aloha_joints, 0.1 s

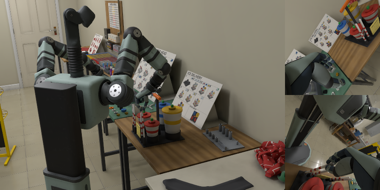R joints 146 -7 -36 128 -68 -41 -104, 321 -191 222, -1 2 -100, -34 94 2, 1, tips 13 31 104, 20 45 105, 5 45 105, -8 35 51. L joints 138 31 28 105 12 -16 -62, 533 142 228, 2 1 -100, -64 77 -1, 54, tips 13 -6 104, 18 -72 106, 3 -73 105, -10 -73 102. Torso joints 752. Base. Camera -1095 -905 813, 85 42 -31, 43 -90 -5
[2.417, 0.539, 0.492, 1.832, 0.203, -0.280, -1.083, 0.67, 0.013, -0.006, 0.104, 0.018, -0.072, 0.106, 0.003, -0.073, 0.105, -0.010, -0.073, 0.102, 2.543, -0.120, -0.635, 2.228, -1.190, -0.717, -1.810, 0.02, 0.013, 0.031, 0.104, 0.020, 0.045, 0.105, 0.005, 0.045, 0.105, -0.008, 0.035, 0.051, 0.752, 0.000, 0.000, 0.000]

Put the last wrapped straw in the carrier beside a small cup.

[2.417, 0.540, 0.491, 1.832, 0.203, -0.280, -1.084, 0.67, 0.013, -0.006, 0.104, 0.018, -0.073, 0.106, 0.003, -0.073, 0.105, -0.010, -0.072, 0.102, 2.526, -0.109, -0.636, 2.232, -1.188, -0.699, -1.836, 0.00, 0.014, 0.034, 0.103, 0.020, 0.043, 0.104, 0.005, 0.044, 0.105, -0.008, 0.035, 0.051, 0.752, 0.000, 0.000, 0.000]
